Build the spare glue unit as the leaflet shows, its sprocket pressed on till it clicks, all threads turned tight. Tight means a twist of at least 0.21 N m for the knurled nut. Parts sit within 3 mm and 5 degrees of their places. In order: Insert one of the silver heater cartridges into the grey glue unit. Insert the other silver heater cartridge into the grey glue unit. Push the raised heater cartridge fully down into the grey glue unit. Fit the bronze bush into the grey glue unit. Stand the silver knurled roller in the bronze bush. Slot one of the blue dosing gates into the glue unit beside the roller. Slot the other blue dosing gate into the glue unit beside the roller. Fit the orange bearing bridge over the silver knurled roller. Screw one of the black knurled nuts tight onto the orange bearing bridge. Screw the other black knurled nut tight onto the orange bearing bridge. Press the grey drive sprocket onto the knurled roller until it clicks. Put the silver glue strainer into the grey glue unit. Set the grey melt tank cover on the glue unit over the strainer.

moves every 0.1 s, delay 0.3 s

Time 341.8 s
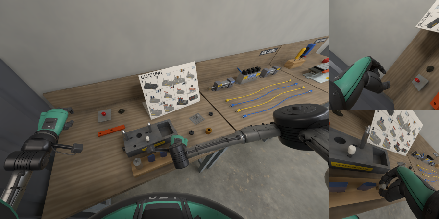C547 R513646315500600500511500599009t515533624i525558626m506558625r490541562l479540557e588563296 L402601329470571564497566425013t515473625i515433625m506457574r490460566l479461560e422594197 E498547

R500499500r500501497l500501498
R500493500e501494502
R500486500e502491503
R500482500r500501498l500501498
R499481500
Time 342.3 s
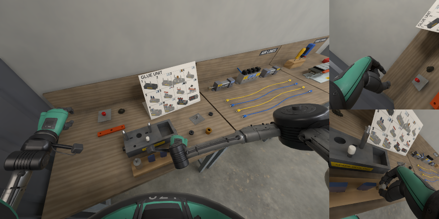C547 R513646315500600500511500599009t515533624i524557625m506557625r490541559l479540554e588563296 L402601329470571564497566425013t515473625i515433625m506457574r490460566l479461560e422594197 E498547

R499476500
R497471501500498500500r499501499
R490464501500494500500e502482506
R482459502500489500500e498477509
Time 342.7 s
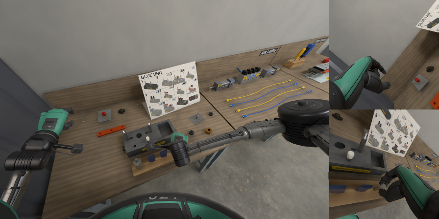C547 R512639315500600500511500599009t515533624i524557625m506557625r490542557l478542552e589560297 L402601329470571564497566425013t515473625i515433625m506457574r490460566l479461560e422594197 E498547

R476458503500486500500e495477510
R471461503500485501500e491479510
R466470503500485501500
R460479504500485500500
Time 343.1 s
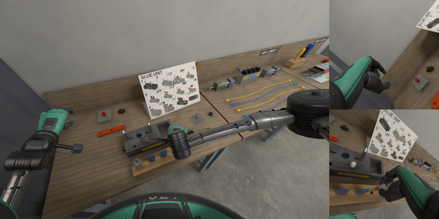C547 R508624316500600500502500600009t515533624i524557625m506557625r490543556l478542551e590552299 L401601329470571564497566425013t515473625i515433625m506457574r490460566l479461560e422594197 E498547

R455489505500485500500
R452497505500485500500e466498511
R453505505500485501500e466499509
R457511505500485501500e470505505
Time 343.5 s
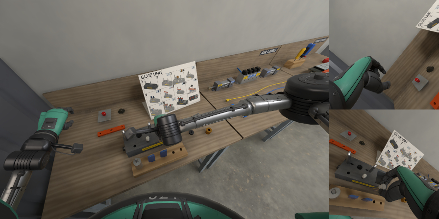C547 R494611317500600500480499598009t515533624i524557625m506557625r489543556l478542551e583546304 L401600329470571564497566425013t515473625i515433625m506457574r490460566l479461560e422594197 E498547

R464520504500484501500e476510502
R470525504501484501500
R478527503501486501500
R485523502501490501500
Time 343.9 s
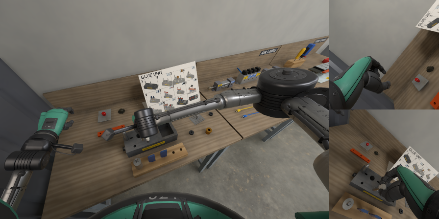C547 R474612318500600500458500591009t515533624i524557625m506557625r489543556l478542551e569546308 L402601329470571564497566425013t515473625i515433625m506457574r490460566l479461560e422594197 E498547

R492520501500494500500
R496517501500497500500
R499515501
R500513500
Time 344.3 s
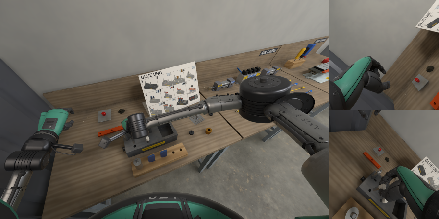C547 R463624319499600500440499580009t515533624i524557625m506557625r489543556l478542551e560552307 L402601329470571564497566425013t515473625i515433625m506457574r490460566l479461560e422594197 E498547

R501508500
hold
R500500500
R500500499500499500500
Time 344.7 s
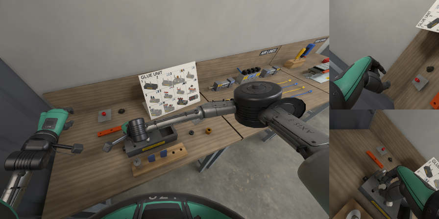C547 R462629320499600500438499579009t515533624i524557625m506557625r489543556l478542551e559555306 L402601329470571564497566425013t515473625i515433625m506457574r490460566l479461560e422594197 E498547

hold
hold
hold
hold
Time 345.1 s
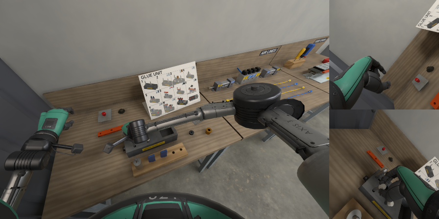C547 R462630319499600500438499578009t515533624i524557625m506557625r489543556l478542551e560555306 L402601329470571564497566425013t515473625i515433625m506457574r490460566l479461560e422594197 E498547

R500501500500500499500
Re496495502
R500502500500500498500
R500502500
R500502500
R500503500
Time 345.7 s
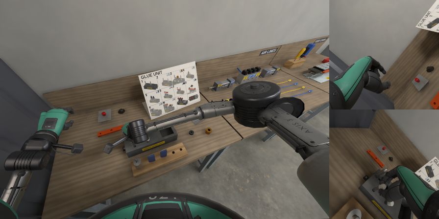C547 R462631319501600500437500578009t515533624i524557625m506557625r489543556l478542551e558554307 L402601329470571564497566425013t515473625i515433625m506457574r490460566l479461560e422594197 E498547

R500503500
R500502500
R500502500
R500502499
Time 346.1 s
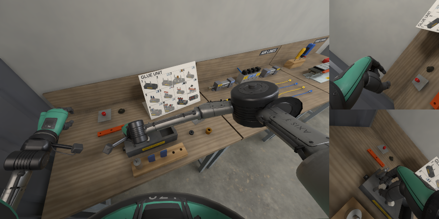C547 R462632320501600500438501578009t515533624i524557625m506557625r489543556l478542551e558554306 L402600329470571564497566425013t515473625i515433625m506457574r490460566l479461560e422594197 E498547

R500502499
R500503500
R500504500
R500504500t500517494m500493497
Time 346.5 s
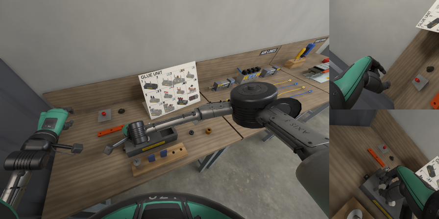C547 R462633319501600500438501578009t515533624i524557625m506557625r489543556l478542551e558555306 L402601329470571564497566425013t515473625i515433625m506457574r490460566l479461560e422594197 E498547

R501504500
R501505500
R500505500
R500505500
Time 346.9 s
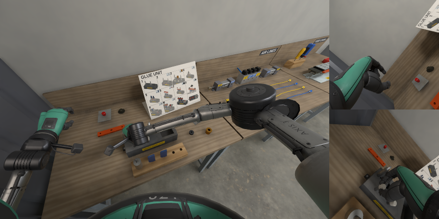C547 R462635319501600500437501578009t515533624i524557625m506558625r489543556l478542551e557556306 L402600329470571564497566425013t515473625i515433625m506457574r490460566l479461560e422594197 E498547

R500505500
R500505499
R500505499t503517494m499492496
R500505500
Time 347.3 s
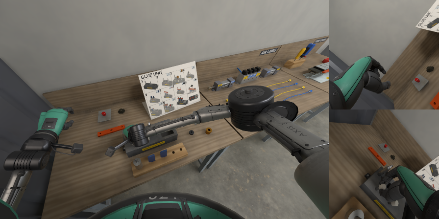C547 R462637320501600500438501578009t514533624i524557625m507558625r489543556l478542551e557557305 L402601329470571564497566425013t515473625i515433625m506457574r490460566l479461560e422594197 E498547

R500505500
R500505500
R500505500
R500505500
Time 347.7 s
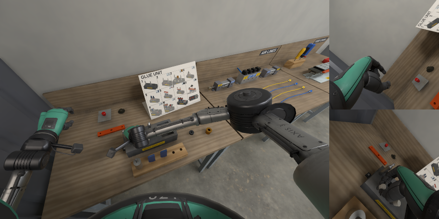C547 R462640319501600500438501578009t514533624i524557625m506558625r489543556l478542551e557559305 L402600329470571564497566425013t515473625i515433625m506457574r490460566l479461560e422594197 E498547

R500505500
R501505500
R501505500
R500504500
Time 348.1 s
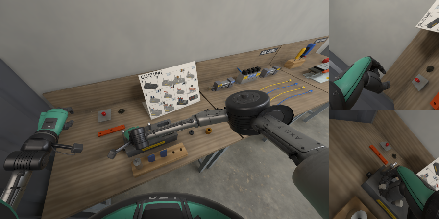C547 R462642319501600500437501578009t514533624i524557625m506558625r489543556l478542551e556560304 L402600329470571564497566425013t515473625i515433625m506457574r490460566l479461560e422594197 E498547

R500503500
R500503500
R500503500
R500502500
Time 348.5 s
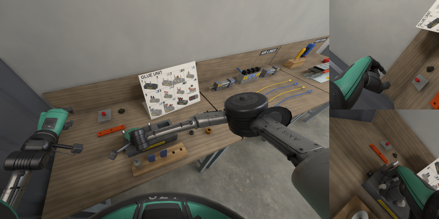C547 R462644319501600500438501578009t514534624i524557625m506558625r489543556l478542551e556561304 L402600329470571564497566425013t515473625i515433625m506457574r490460566l479461560e422594197 E498547

R500500500
hold
hold
hold
hold
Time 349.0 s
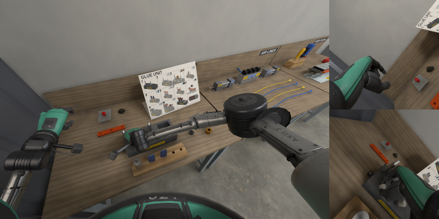C547 R462644320501600500437501578009t514533624i524557625m506558625r489543556l478542551e556562304 L401600329470571564497566425013t515473625i515433625m506457574r490460566l479461560e422594197 E498547

hold
R501500500t503515495m500493497
Rt501507498i499496499m500497499
Rt500499500i500501500m500501500
hold
Rt500499500i500502500m500502500
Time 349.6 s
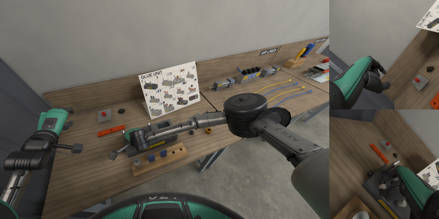C547 R462644319501600500438501578009t515533624i524557625m506558625r489543556l478542551e556562304 L402600329470571564497566425013t515473625i515433625m506457574r490460566l479461560e422594197 E498547

Rt500498500i500502500m500502500
Rt500496500i500504500m500504500
Rt500491500i500511500m500510500r500500503l501498502
Rt501493500i500512499m500508500r500499504l500499503
Rt501497500i499512499r500498507l501498506
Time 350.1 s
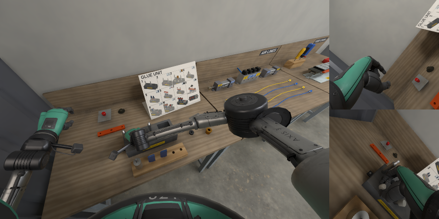C547 R462644319501600500438501578015t514531624i524560626m506561625r489543556l478542551e556562304 L402600329470571564497566425013t515473625i515433625m506457574r490460566l479461560e422594197 E498547

Ri499505499r500499504
R500492500i500499500r500500504l500500503
R500481500t500497500i500499501m500503500r500500502l500500502
R505473501501502502500t500492500i501505501m500509500r500500502
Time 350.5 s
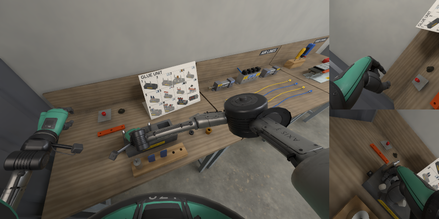C547 R462644319501600500438501578032t515524624i523573625m506569625r490541561l478540556e556562304 L402600329470571564497566425013t515473625i515433625m506457574r490460566l479461560e422594197 E498547

R512472503503505504500t500489500i500509500m500511500r500500502
R521475505505509506500i500507500l501500501e525493501
R527480506507513508500r500499501e530498497
R530484506508514509500e531502494
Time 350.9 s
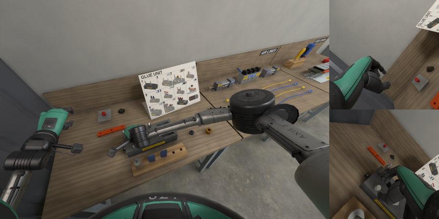C547 R464636320499600502439498579040t515520624i524575625m506574625r490541564l478539558e559559305 L402601329470571564497566425013t515473625i515433625m506457574r490460566l479461560e422594197 E498547

R531485507508514509500r500499501
R533487508507514508500
R535488509506514507500
R538491509506514506500e529500489
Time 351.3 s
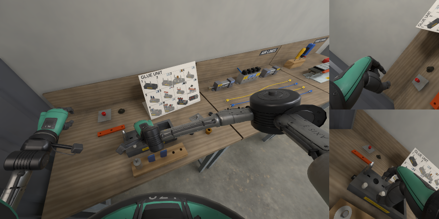C547 R476626324487598515459481589052t515513624i524580625m506580625r490540566l479539559e575558303 L401600329470571564497566425013t515473625i515433625m506457574r490460566l479461560e422594197 E498547

R541493510505513504500e529497488
R544494512504513502500e530496486
R546496513502513501500e530494485
R549499514501512500500e530493483
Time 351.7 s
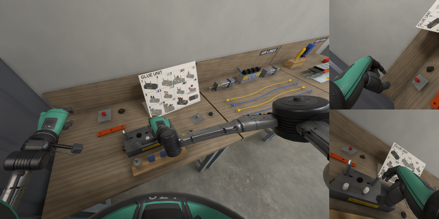C547 R490622328482595525478471593052t515513624i524580625m506580625r490540566l479539559e585559300 L402600329470571564497566425013t515473625i515433625m506457574r490460566l479461560e422594197 E498547

R551500515501511500500e530491481
R551500515501511499500e528490481
R551500515500512499500e525490481
R549503515499512499500e521492482
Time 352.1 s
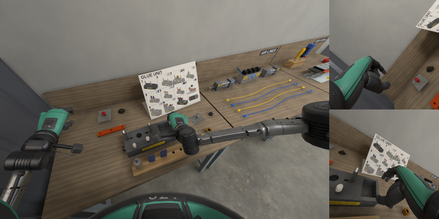C547 R511621335485594531496468595052t515513624i524580625m506580625r490540566l479539559e598557293 L402601329470571564497566425013t515473625i515433625m506457574r490460566l479461560e422594197 E498547

R547506514498512499500e517493484
R544510513496513499500e512495488
R541514513494513500500e508497491
R538518513493514500500e504499495
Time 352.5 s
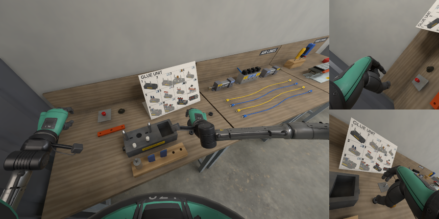C547 R532622342492594533512468594052t515513624i524580625m506580625r490540566l479539559e610552285 L401600329470571564497566425013t515473625i515433625m506457574r490460566l479461560e422594197 E498547

R535523512491514500500e500501499
R532527511490514501500e497503503
R530529510489514501500e494505506
R527528510489514501500e492505508
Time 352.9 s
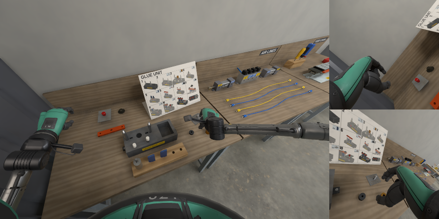C547 R552631348499597523533479592052t515513624i524580625m506580625r490540566l479539559e614551281 L401601329470571564497566425013t515473625i515433625m506457574r490460566l479461560e422594197 E498547

R525526509489513501500
R520521507491510501500
R514515505494507500500
R508508503497504500500
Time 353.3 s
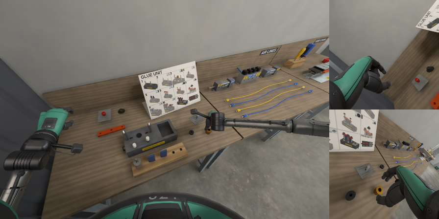C547 R563641352500600508550493586052t515513624i524580625m506580625r490540566l479539559e612552282 L402600329470571564497566425013t515473625i515433625m506457574r490460566l479461560e422594197 E498547

hold
R501500500
hold
hold
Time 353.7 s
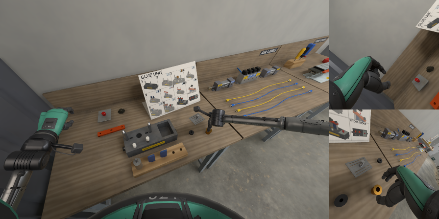C548 R568647353500600500558500582052t515513624i524580625m506580625r490540566l479539559e609555284 L402601329470571564497566425013t515473625i515433625m506457574r490460566l479461560e422594197 E498547

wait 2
R500509499
R500518498499501500500
R499520498
R500517499
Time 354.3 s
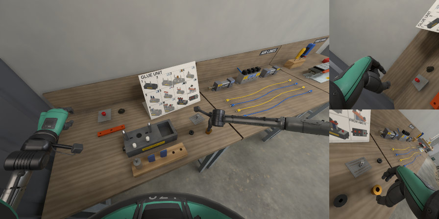C547 R568648354500600500558500582052t515513624i524580625m506580625r490540566l479539559e609555284 L402600329470571564497566425013t515473625i515433625m506457574r490460566l479461560e422594197 E498547

R500510500
hold
hold
Rt500503500i500497500m500497500
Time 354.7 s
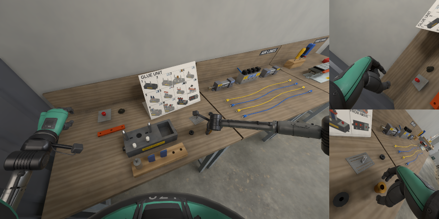C548 R568656353500600499558501581052t515513624i524580625m506580625r490540566l479539559e607558285 L402601329470571564497566425013t515473625i515433625m506457574r490460566l479461560e422594197 E498547

Rt500505500i500495500m500495500
hold
Rt500504500i500495500m500495500
Rt500503500i500495500m500495500
Rt500503500i500495500m500495500
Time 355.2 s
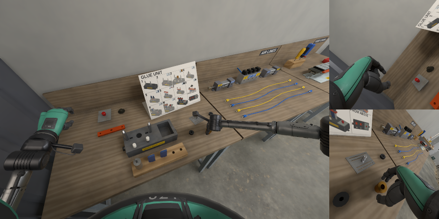C547 R568656353500600499558501581044t515517624i524576625m506576625r490540566l479539559e606559285 L402601329470571564497566425013t515473625i515433625m506457574r490460566l479461560e422594197 E498547

Rt500503500i500495500m500495500
Rt500503500i500495500m500495500
Rt500503500i500495500m500495500
Rt500503500i500495500m500495500
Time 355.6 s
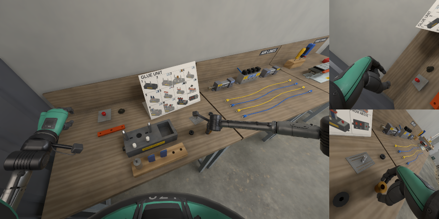C547 R568656353500600499558501581036t515520624i524571625m506571625r490540566l479539559e606559285 L402600329470571564497566425013t515473625i515433625m506457574r490460566l479461560e422594197 E498547

Rt500499500i500501500m500495500
Rt500503500i500498500m500499500
Rt501509499i499496499m500498499r500501498l500500499
Rt501512498i499494499m500498498r500500497l500500497
Rt500509499i500496499l501500497
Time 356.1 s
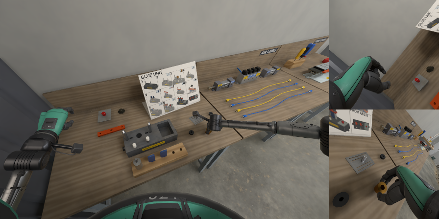C547 R568656353500600499558501581030t515521624i524567626m506566626r490540566l479539559e606559285 L402600329470571564497566425013t515473625i515433625m506457574r490460566l479461560e422594197 E498547

Rt500509498i500495498m500496498r500500497
Rr500500497l501501498
Rt501508498m500497499l500500498
Ri499495499r500500497l500500498
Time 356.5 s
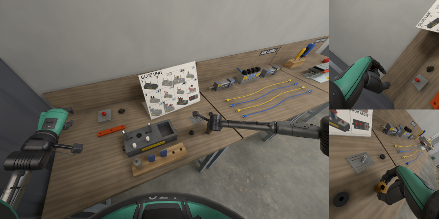C547 R568656353500600499558501581028t515523624i524566626m506566625r490540564l479539557e606559285 L402600329470571564497566425013t515473625i515433625m506457574r490460566l479461560e422594197 E498547

R500498500l500500498
R499488499
R498477498500498500500t502508499r500501497l500501498
R493469493500494500500e514483493
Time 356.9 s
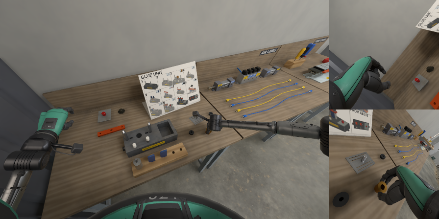C547 R568656353500600499558501581028t515523624i524567625m506566625r490540560l479540554e606559285 L402601329470571564497566425013t515473625i515433625m506457574r490460566l479461560e422594197 E498547

R487465486500489500500e517479490
R482463480500485500500t502511498i499494499m500496499r500501499l500501499
R479463476500482500500t501512497i499493498m500495498l500501499
R478464475500481500500t501513497i499492498r500501499
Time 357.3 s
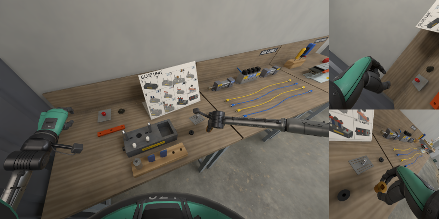C548 R565644350500600500551500586028t515523624i524567625m506566625r490541557l478541552e612552283 L401600329470571564497566425013t515473625i515433625m506457574r490460566l479461560e422594197 E498547

R477465476500481500500t501514497i498490498m500493498r500501499
R475467478500481500500
R472471479499481500500t502514497r499501499
R467475481499481500500e502491500
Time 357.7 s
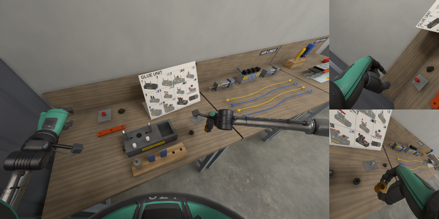C547 R557630340500600500529500596027t515524624i524566625m506565624r490542557l478542551e617547277 L401600329470571564497566425013t515473625i515433625m506457574r490460566l479461560e422594197 E498547

R463479483500481501500e496493507
R459484486500481500500e492496514
R455489488500482500500e486500521
R450494490500482500500e480503527
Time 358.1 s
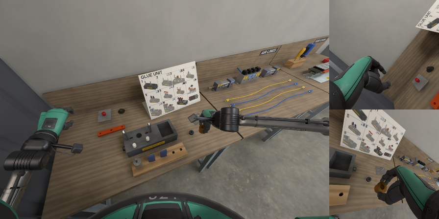C547 R544618331500600500500500600027t515523624i524566626m506565625r490543556l478542551e620543274 L401600329470571564497566425013t515473625i515433625m506457574r490460566l479461560e422594197 E498547

R448498491499482500500e475504530
R446499492499482500500e471504531
R446499494500482501500e468504529
R449501496500482501500e467504526
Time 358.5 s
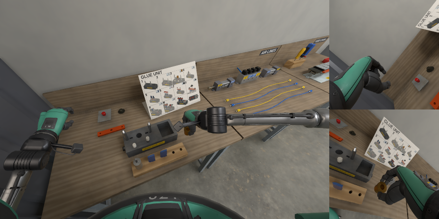C547 R524614325501600500473500596027t515523624i524566626m506565625r489543556l478542551e614543283 L401600329470571564497566425013t515473625i515433625m506457574r490460566l479461560e422594197 E498547

R452504498500482500500e468504523
R455506501500482500500e468503520
R459508505501481501500e470502516
R463511509501481501500e471500514
